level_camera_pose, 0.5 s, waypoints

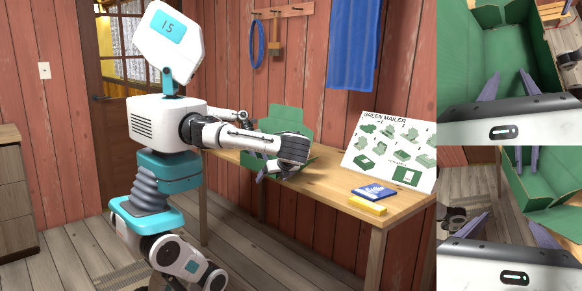R 226 572 1365, -19 69 70, 97 1 25, 116. L 215 577 1614, 36 81 -47, -80 1 -60, 55. Base. Camera 1357, 0 29 96, 100 1 0
R557643591481569570597501525116 L554644654536581453420501440055 B500500500

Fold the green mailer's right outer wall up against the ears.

R562632599470574560586495550116 L552650653533582454419500442055
